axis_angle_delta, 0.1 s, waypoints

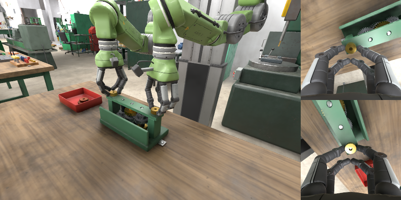R 499 -121 959, 0 0 -100, 91 -41 0, 26, tips 17 -21 147, 18 21 147, -18 6 143, -18 -9 143. L 492 98 960, 0 0 -100, -39 -92 0, 27, tips 19 21 147, 18 -22 148, -18 -8 143, -18 7 143. Base. Camera 832 311 1176, -72 -54 -44, -61 79 3

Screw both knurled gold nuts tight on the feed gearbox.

right position: 1.2 -0.1 0.1; rotation: 0.01 0.00 1.00 40.3; gripper: 3.8; thumb: 0.1 -0.6 0.0; index: 0.0 0.5 0.0; middle: 0.0 1.5 0.3; ring: 0.0 -1.2 0.3
left position: 0.0 -1.3 0.0; rotation: 0.00 0.00 1.00 40.3; gripper: 3.8; thumb: 0.0 0.5 0.0; index: 0.0 -0.6 -0.1; middle: 0.0 -1.3 0.2; ring: 0.0 1.4 0.2
base: 0.0 0.0 0.0
